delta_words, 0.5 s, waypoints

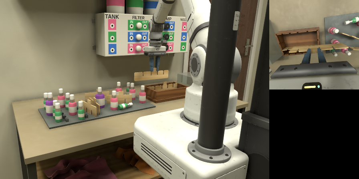R 110 214 1212, 0 100 -1, -87 -1 -49, 23. Base. Camera 382, 0 26 96, 100 -2 0

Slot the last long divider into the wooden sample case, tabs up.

R right 88 down 20 away 38 ccw 1 close 23 B500500500
